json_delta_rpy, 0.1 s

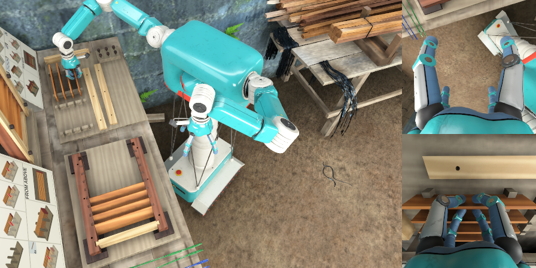R 334 -623 56, -1 0 -100, 97 26 -1, 22, tips 0 -17 123, 17 0 124, 0 18 123, -17 0 124. L 414 236 343, 0 0 -100, 0 -100 0, 126, tips 0 73 123, 73 0 123, 0 -73 123, -73 0 123. Base. Camera 943 583 1253, -49 -32 -81, -61 79 6

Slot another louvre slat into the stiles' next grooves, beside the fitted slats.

{"right": {"grip": 0.10, "thumb": {"thumb_x": 0.0, "thumb_y": 1.3, "thumb_z": 0.0}, "index": {"index_x": -1.4, "index_y": 0.0, "index_z": 0.1}, "middle": {"middle_x": 0.0, "middle_y": -1.1, "middle_z": 0.0}, "ring": {"ring_x": 1.5, "ring_y": 0.0, "ring_z": 0.1}}}
